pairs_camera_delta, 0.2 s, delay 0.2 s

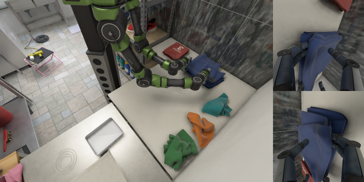R 555 -113 1008, 61 0 79, -37 89 28, 50, tips 0 -34 145, 12 33 146, -12 33 147. L 440 -220 1093, 61 0 79, 45 -83 -34, 50, tips 0 34 145, 12 -32 146, -12 -34 147. Base. Camera 1710, -2 -57 -82

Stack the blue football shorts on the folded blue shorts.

R: position x=-8 y=+3 z=-9 rotation rx=-0.3 ry=-0.6 rz=+0.4 grip=+1 thumb thumb_x=+0 thumb_y=-1 thumb_z=+0 index index_x=+0 index_y=+1 index_z=+0 middle middle_x=+0 middle_y=+0 middle_z=+0 | L: position x=-10 y=+4 z=-5 rotation rx=-0.3 ry=-0.5 rz=+0.4 grip=+9 thumb thumb_x=+0 thumb_y=+0 thumb_z=+0 index index_x=+0 index_y=-13 index_z=+1 middle middle_x=+0 middle_y=-4 middle_z=+1 | base forward=+0 left=+0 turn_left=+0.0
